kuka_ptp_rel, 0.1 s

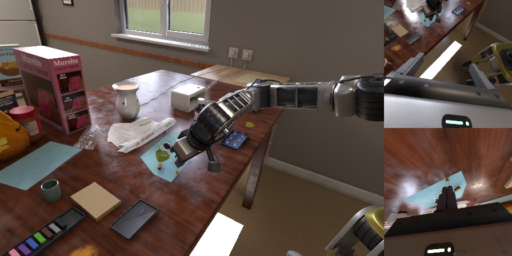R joints 62 56 -66 104 -134 100 -81, 489 -361 48, 27 -42 -87, 85 53 0, 0. L joints 65 39 -36 101 -67 91 -47, 418 88 250, -12 -78 -62, -96 25 -12, 110. Torso joints 436. Camera 601 158 447, -23 -85 -47, -97 23 6

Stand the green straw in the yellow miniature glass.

R: PTP_REL {A1 -0.39, A2 0.00, A3 -0.20, A4 0.12, A5 -0.26, A6 -0.31, A7 0.35}
R: GRIP(1.6)
